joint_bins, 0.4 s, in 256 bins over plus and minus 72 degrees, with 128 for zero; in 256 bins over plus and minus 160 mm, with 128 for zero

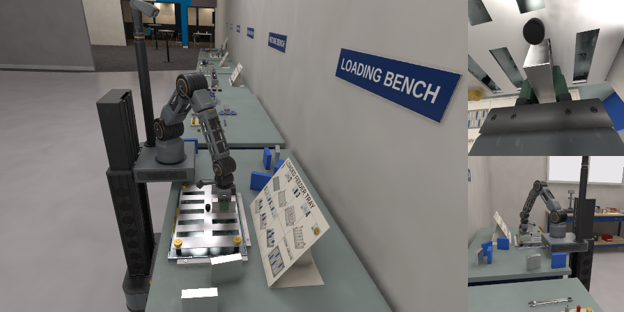R joints 53 34 116 1 30 -52, 305 -323 81, 1 0 -100, 3 100 0, 25. Torso joints 589. Base. Camera 213 -1177 779, 13 87 -47, 99 -12 4

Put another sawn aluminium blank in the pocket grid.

128 129 128 129 126 127 104 128 128 128 128
